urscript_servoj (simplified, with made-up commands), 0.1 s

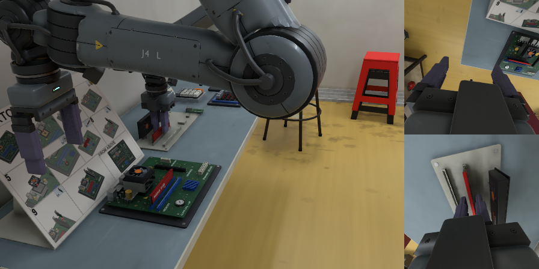R joints -8 41 -23 87 -51 -47 -10, 283 -349 36, 0 -1 -100, 100 -6 0, 20. L joints -38 6 -5 142 7 -103 0, 212 242 265, 0 0 -100, 0 -100 0, 94. Torso joints 715. Base. Camera -187 721 550, 27 -86 -42, -96 -27 -5
right: servoj([-0.1438, 0.7114, -0.4081, 1.5198, -0.8988, -0.8226, -0.1694])
right: rq_move(200)
left: servoj([-0.6693, 0.0990, -0.0786, 2.4700, 0.1276, -1.7969, -0.0015])
left: rq_move(0)
set_torso([0.715])
set_base([0.000, 0.000, 0.0000])

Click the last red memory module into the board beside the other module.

right: rq_move(254)
